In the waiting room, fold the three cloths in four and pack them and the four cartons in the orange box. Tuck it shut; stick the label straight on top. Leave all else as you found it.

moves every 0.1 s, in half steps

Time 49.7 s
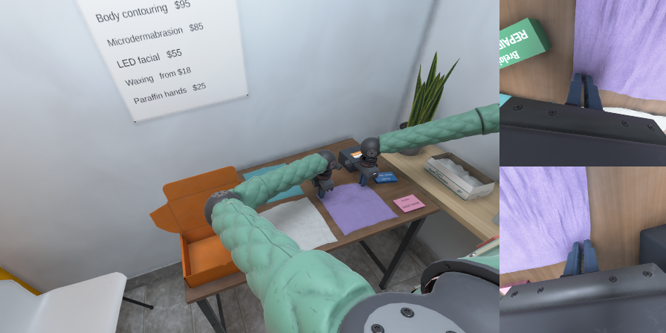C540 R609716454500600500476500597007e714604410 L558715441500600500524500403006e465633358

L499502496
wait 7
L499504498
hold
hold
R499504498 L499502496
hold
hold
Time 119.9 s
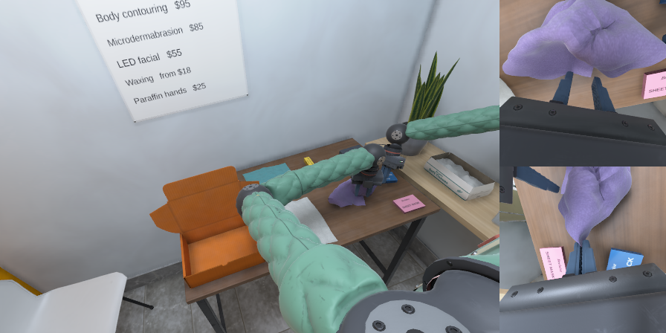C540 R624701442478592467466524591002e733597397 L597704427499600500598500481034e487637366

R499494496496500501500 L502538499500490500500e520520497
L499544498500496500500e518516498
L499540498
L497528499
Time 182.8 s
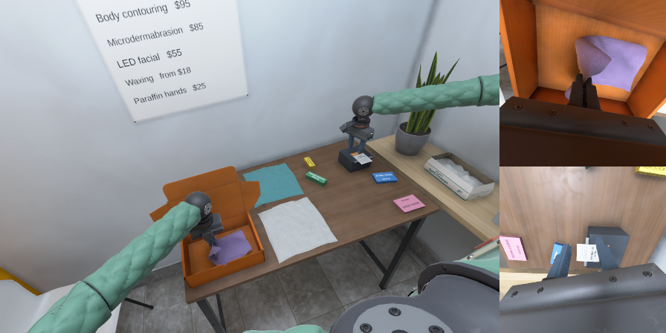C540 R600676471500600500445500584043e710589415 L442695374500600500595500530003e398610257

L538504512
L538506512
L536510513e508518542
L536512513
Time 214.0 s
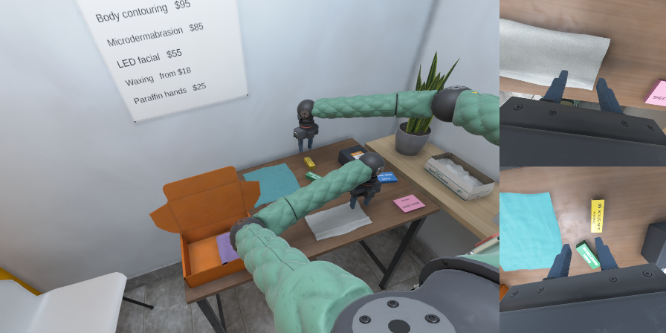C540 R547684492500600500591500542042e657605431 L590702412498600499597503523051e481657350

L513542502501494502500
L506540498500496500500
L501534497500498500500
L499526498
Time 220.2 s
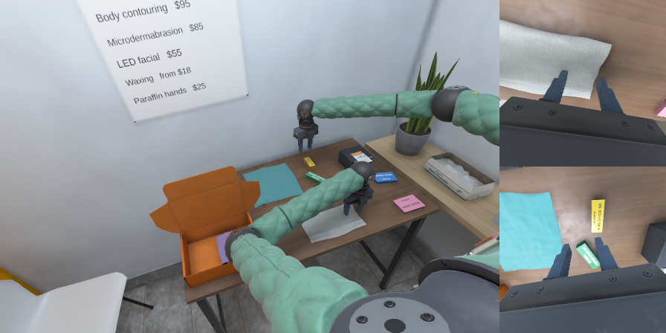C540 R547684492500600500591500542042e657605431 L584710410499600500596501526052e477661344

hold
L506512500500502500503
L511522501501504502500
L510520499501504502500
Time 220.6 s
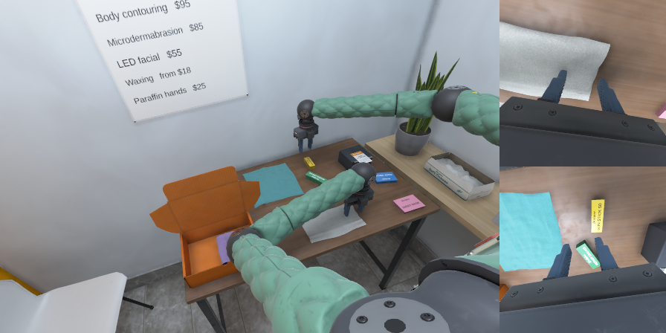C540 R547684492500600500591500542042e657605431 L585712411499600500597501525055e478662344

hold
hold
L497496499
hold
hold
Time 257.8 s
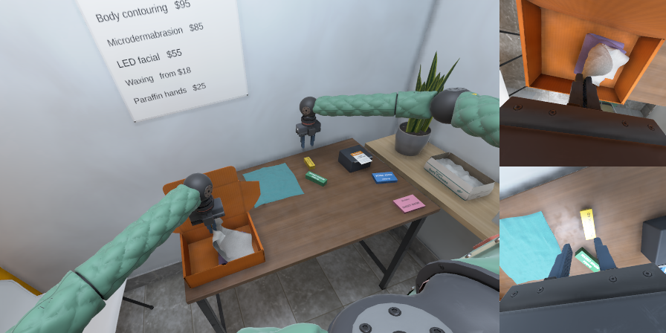C540 R551684499500600500597500526039e657607431 L447675375500600500595500531003e397605258

L553438513
L554438515e502496548
L556438515
L553440513
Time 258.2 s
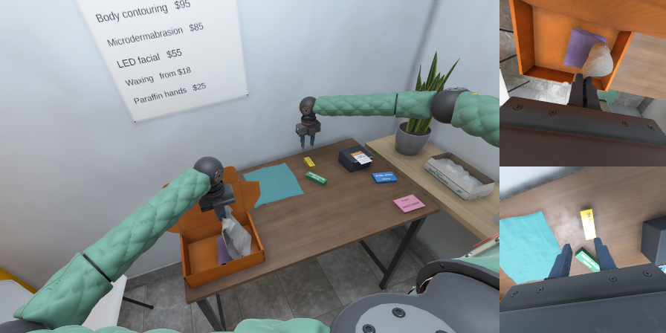C540 R551684499500600500597500526039e657607431 L458663378500600500595500531003e397604265

R503498497 L554438515
L552434516
L550432516
L551438514
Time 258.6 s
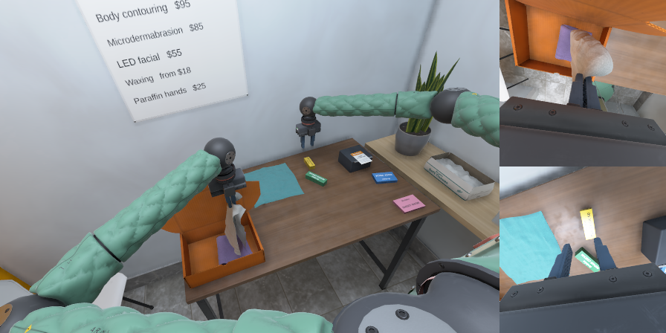C540 R551684499500600500597500526039e657607431 L468650381500600500595500531003e398603275

L554444515
L561450517e513496569
L566458519
L569466523
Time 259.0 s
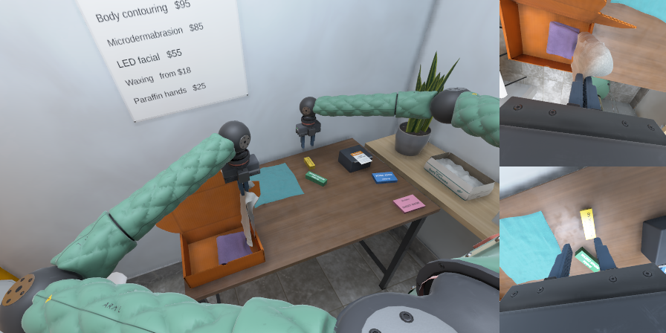C540 R551684499500600500597500526039e657607431 L480641385500600500595500531003e400601286

L574472523
L578478524
L576488523502500499500
L576496523
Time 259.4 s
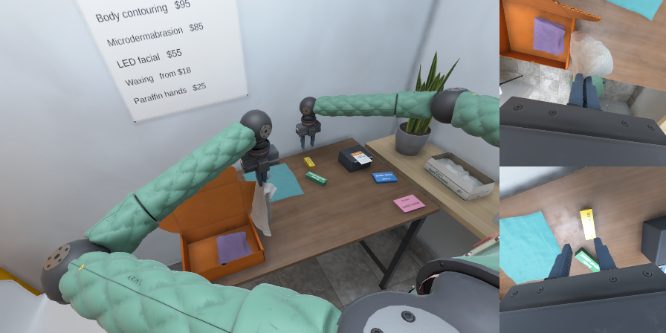C540 R551684499500600500597500526039e657607431 L495638390500600500595500531003e406603301

L576500523e534512575
L576504523
L571504522
L544504512
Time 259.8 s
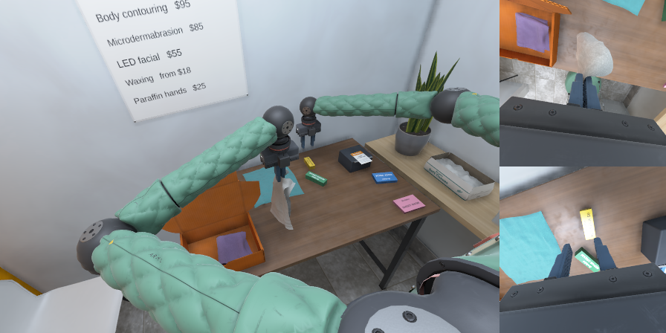C540 R551684499500600500597500526039e657607431 L510639395500600500595500531003e413606315

hold
L501498497
L499496496
hold
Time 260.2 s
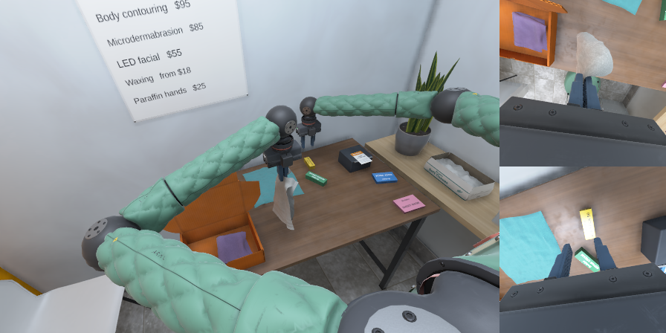C540 R551684499500600500597500526039e657606431 L511640395500600501595500531003e414606317

hold
L499498498
L497498499
hold
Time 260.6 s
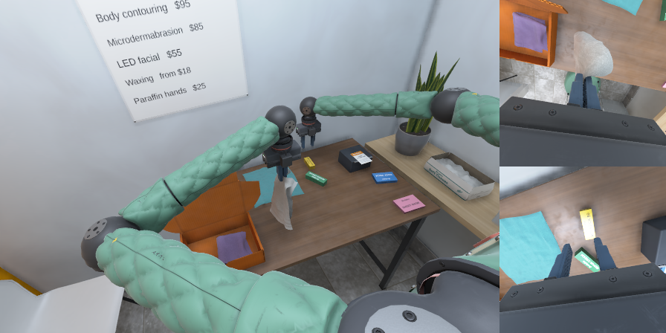C540 R551684499500600500597500526039e657607431 L511640395500600501595500531003e414606317

hold
hold
hold
hold
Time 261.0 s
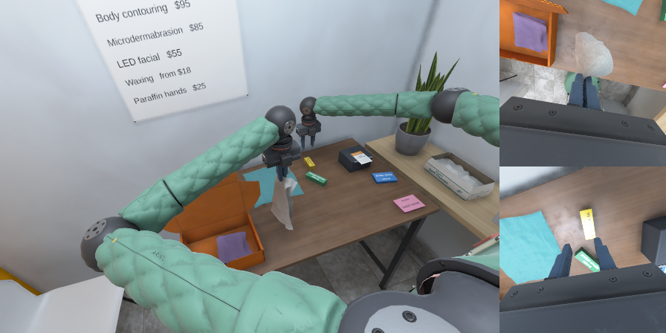C540 R551684499500600500597500526039e657607431 L510640395500600501595500531003e414606317

hold
L532502508
L561508517
L578512524
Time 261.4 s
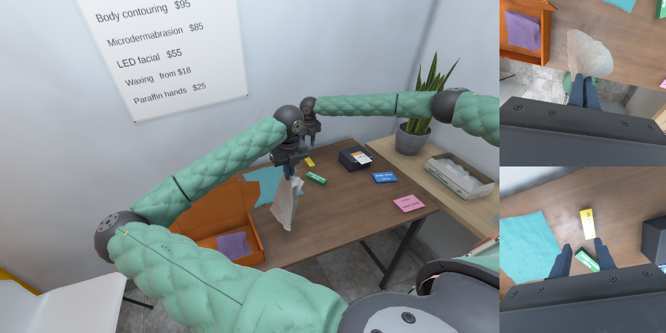C540 R551684499500600500597500526039e657607431 L518641397500600501595500531003e417608322

L578512524
L576512523
L574512523e551514563
L573512521e553512560
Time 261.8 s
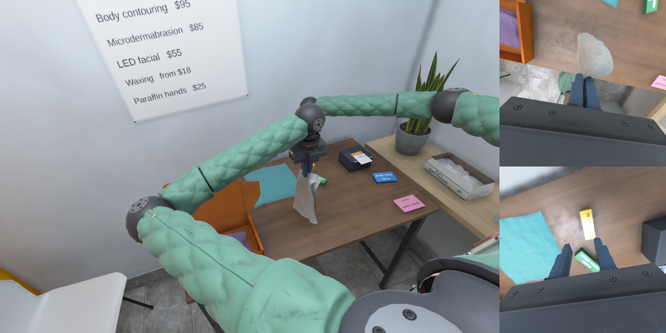C540 R552684499500600500597500526039e657607431 L532644402500600500595500531003e427611335

L575512521e554508559
L573512521e548482560
L574512523e548474560
L574510523e553490556
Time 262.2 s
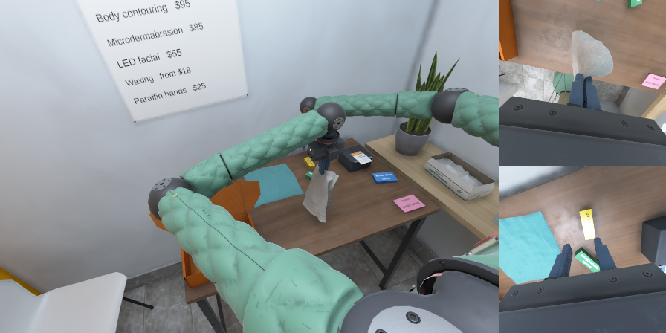C540 R552684499500600500597500526039e657607431 L550647408499600500595501531003e438608348

L573510521e560508551
L571512522
L573512521
L573514521
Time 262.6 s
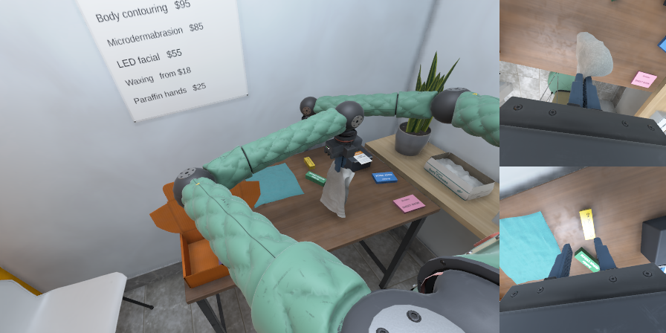C540 R552684499500600500597500526039e657607431 L565650413500600500595500531003e450610358

L573514521
L570516520
L568518519
L561522517e557512529
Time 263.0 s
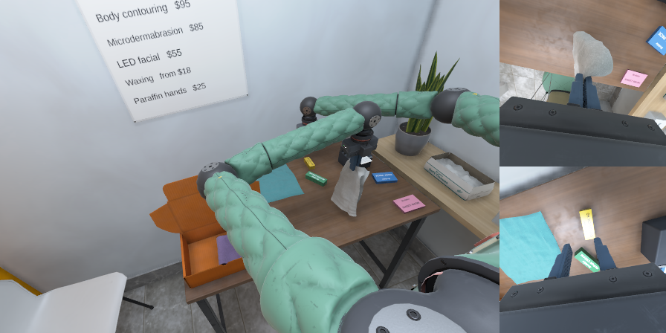C540 R552684499500600500597500526039e657606431 L580655417500600500595500531003e464613366

L554522515
L540520512
L528518507
hold
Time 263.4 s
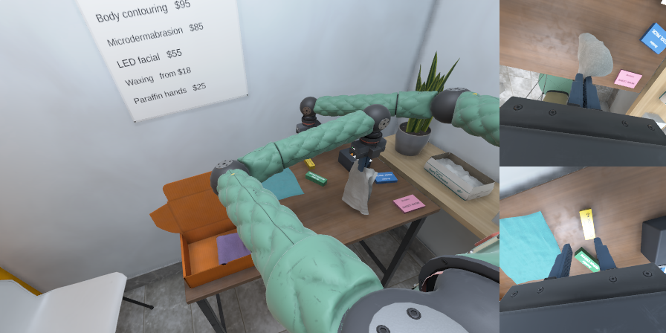C540 R552684499500600500597500526039e657606431 L588660420500600500595500531003e472614369

L504500499
hold
hold
hold
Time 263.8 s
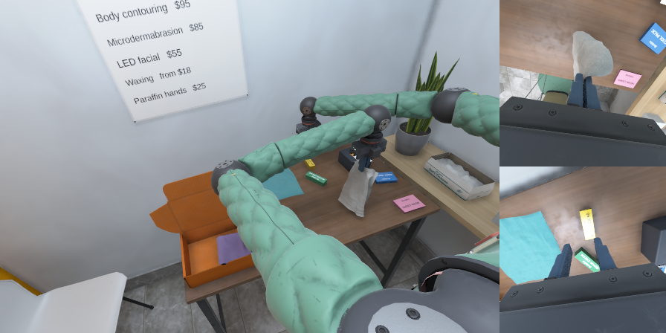C540 R552684499500600500597500526039e657606431 L588660420500600501595500531003e473615370

hold
hold
hold
hold
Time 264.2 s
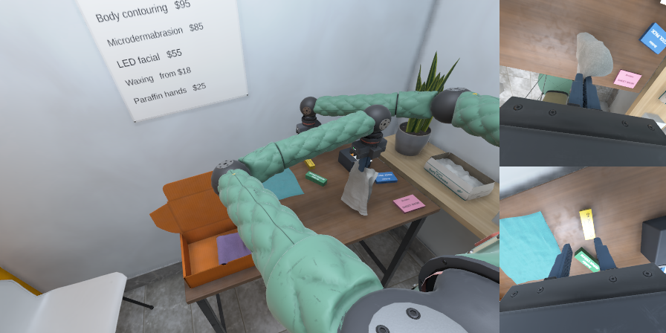C540 R552684499500600500597500526039e657606431 L588660420500600501595500531003e473615370

L494504496
L489512493
L482520489
L475526488497500499500
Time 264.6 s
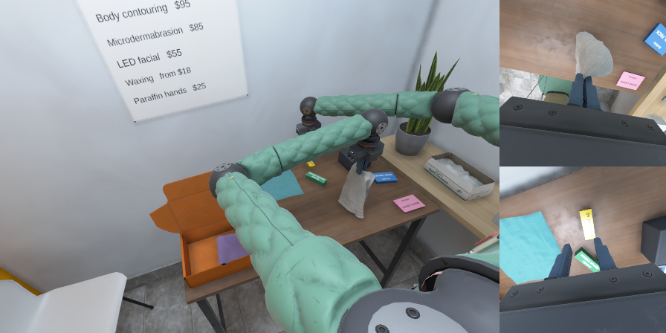C540 R552684499500600500597500526039e657606431 L585663419500600500595500531003e471616368

L468530488
L466530486500500500500
L463528485
L462528483
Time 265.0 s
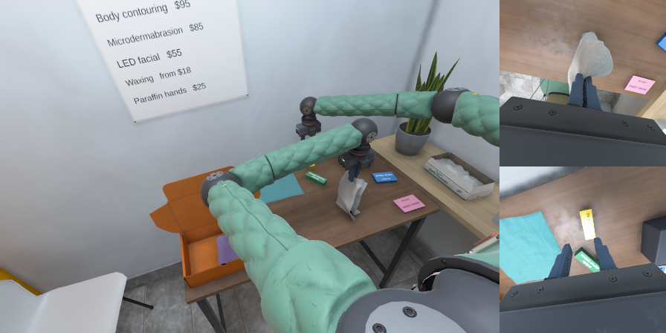C540 R552684499500600500597500526039e657606431 L578670417500600500595500531003e465620364

L461528484e469510477
L461526484
L459524485
L460524482
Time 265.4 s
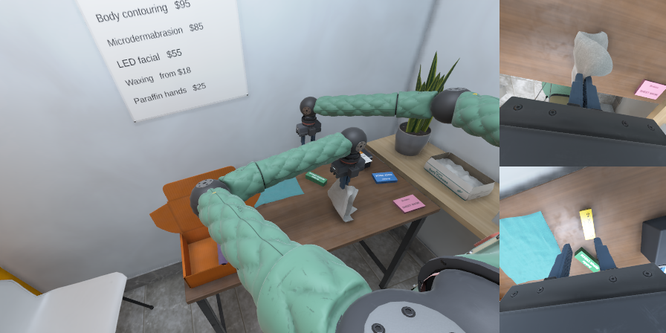C540 R552684499500600500597500526039e657606431 L570676414500600500595500531003e458622359

L458524483
L459526485
L459526485
L460526482
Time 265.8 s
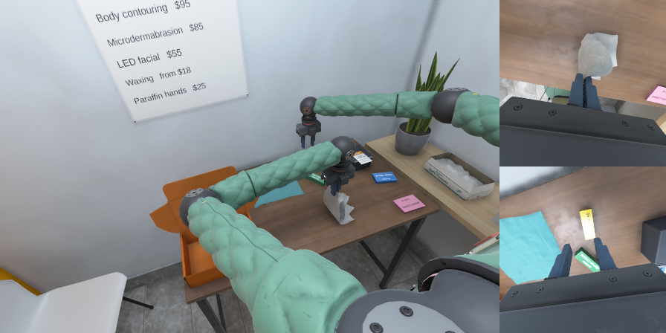C540 R552684499500600500597500526039e657606431 L561682411500600500595500531003e451624352

L460524482
L461526484e474506475
L461526484
L461526484
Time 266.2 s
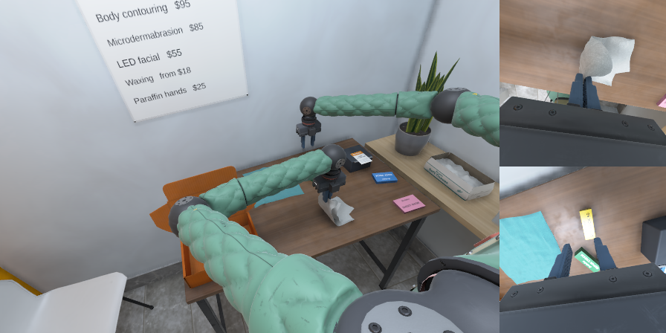C540 R552684499500600500597500526039e657607431 L553688409500600500595500531003e445625347

L459528485
L463528485
L463530485
L465532485
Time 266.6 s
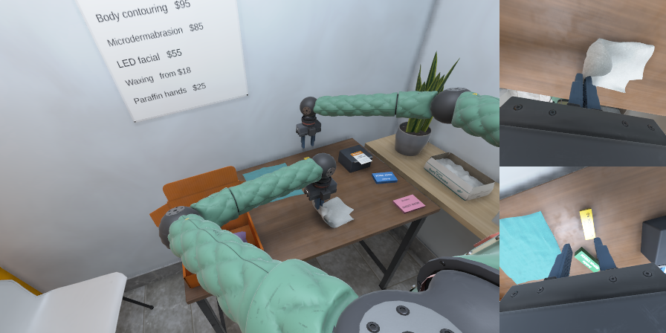C540 R552684499500600500597500526039e657607431 L545694406500600500595500531003e440628340

L463532485
L468532486
L466534486e483508476
L468534486e486506479
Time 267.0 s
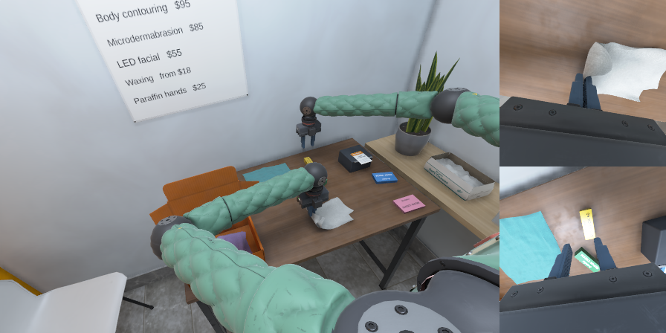C540 R552684499500600500597500526039e657607431 L538702404500600500595500531003e435630334

L466534486
L468534486
L468534488
L473530488
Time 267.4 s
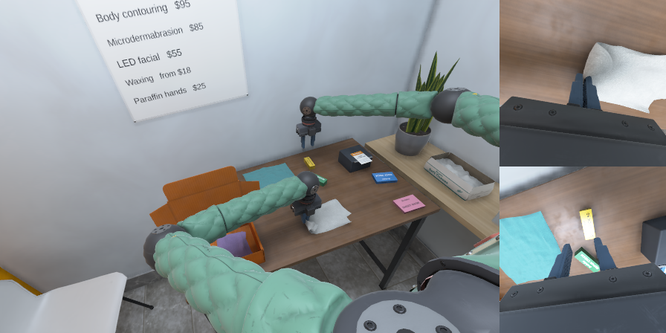C540 R552684499500600500597500526039e657607431 L532709402500600500595500531003e432632329

L478522491
L485516493
L492506496
hold
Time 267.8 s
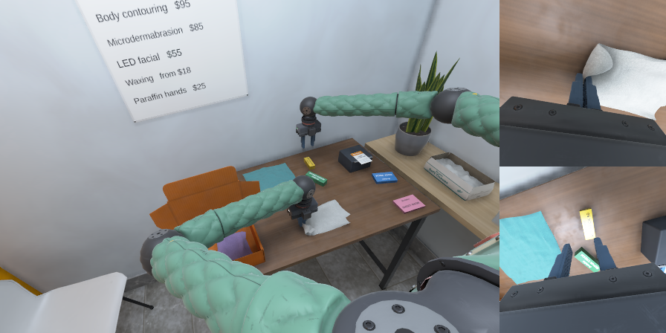C540 R552684499500600500597500526039e657607431 L529713401500600500595500531003e430633326

hold
L501498497
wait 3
L492498496500500500510
L485496493500500500527
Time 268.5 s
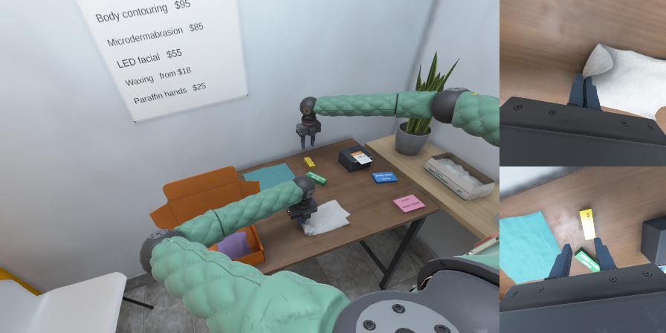C540 R552684499500600500597500526039e657607431 L528713401500600500595500531003e430633326

L477496489
L472496486500500500540
L471496489500500500528
L473494490500500500510e486488490
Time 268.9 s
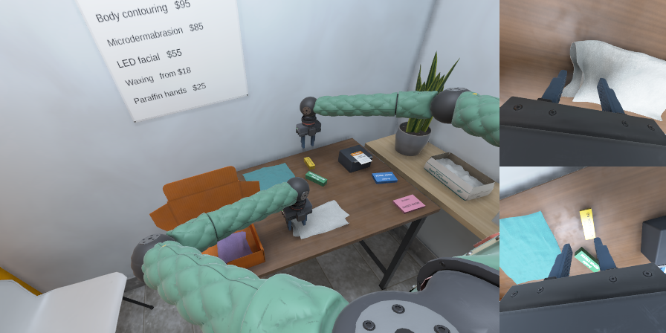C540 R552684499500600500597500526039e657606431 L523712399500600500595500531055e427632322

L480488490
L485482493
L489474493
L490466495
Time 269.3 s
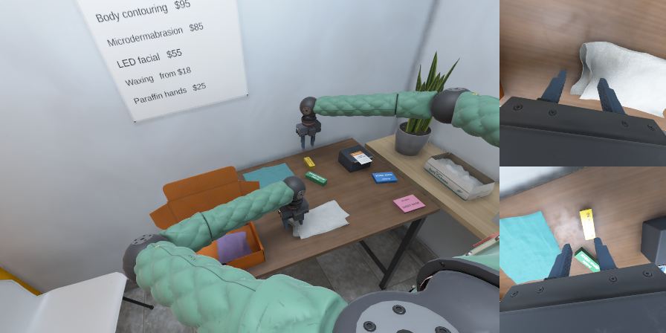C540 R551684499500600500597500526039e657607431 L520709398500600500595500531055e424629320

L492460496
L497460497
L499466496
L499474496
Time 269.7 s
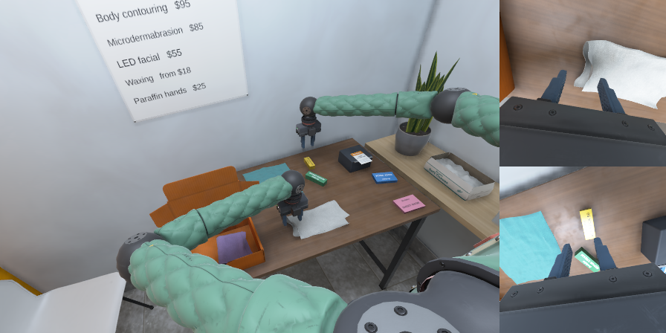C540 R551684499500600500597500526039e657607431 L519702397500600500595500531055e422626319

hold
hold
hold
hold
L502496499502506499500
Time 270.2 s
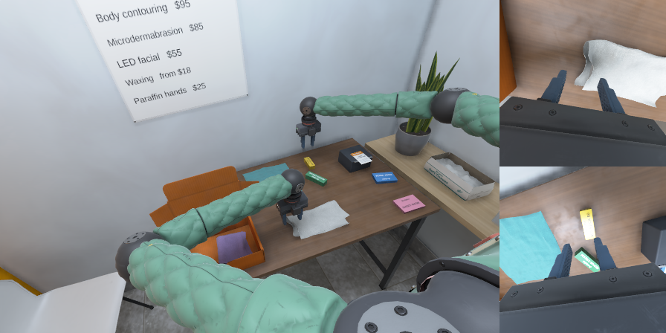C540 R551684499500600500597500526039e657607431 L519701397500600500595500530055e422625319

L502496499502514499500
L502496499500522500500
L504498499500528500500e506488517
L504498501500534500500
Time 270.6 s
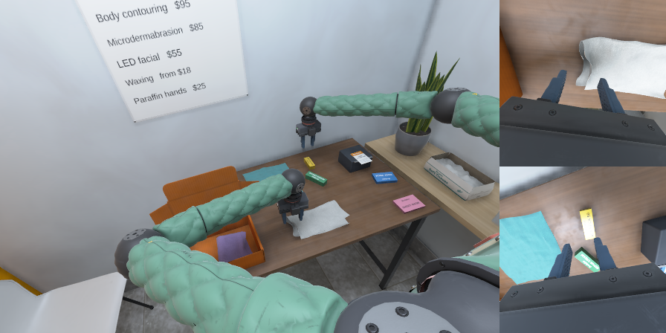C540 R551684499500600500597500526039e657607431 L519701398500600500599500514055e422623320

L504498501501538502500
L504498501500538500500
L506496500500538500500
L504496499500538500500
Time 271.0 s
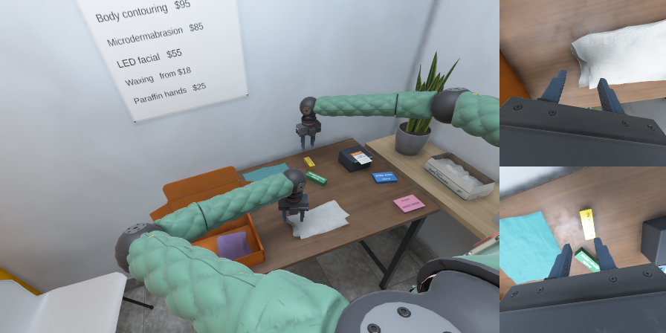C540 R551684499500600500597500526039e657607431 L520700398500600500599500486055e422621323

L504498499500540500500
L504498499500538500500
L504498501500538500500e507486519
L504498501500538500500
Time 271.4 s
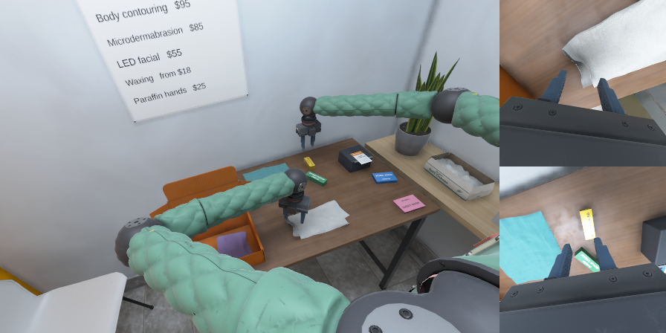C540 R551684499500600500597500526039e657607431 L521701399500600500591500459055e422618325

L502498499500538500500
L502498499502538499500
L502496499502538499503
L504496499500538500500
